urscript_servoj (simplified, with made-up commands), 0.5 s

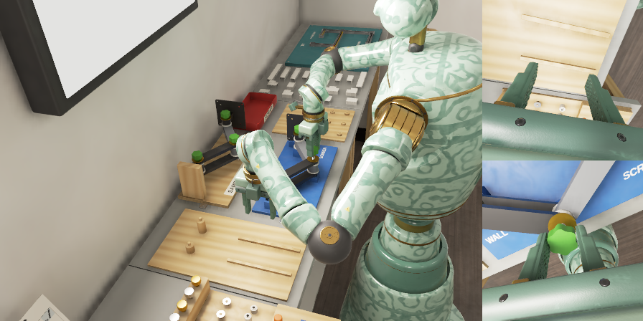R joints 79 14 -86 116 115 -120 -29, 339 -4 126, 0 0 -100, -18 -98 0, 33. L joints 28 64 -14 125 131 -143 -172, 370 367 168, 0 -1 -100, -100 -3 0, 60. Torso joints 332. Base. Camera -27 1202 1018, 38 -71 -59, -91 -41 -8
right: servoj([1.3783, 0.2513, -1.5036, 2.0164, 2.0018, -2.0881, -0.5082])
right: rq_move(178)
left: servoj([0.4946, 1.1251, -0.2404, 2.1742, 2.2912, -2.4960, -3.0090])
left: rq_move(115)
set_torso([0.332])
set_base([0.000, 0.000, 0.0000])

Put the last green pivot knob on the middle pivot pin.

right: servoj([1.3357, 0.2619, -1.5080, 2.0112, 1.9445, -2.0741, -0.5354])
right: rq_move(201)
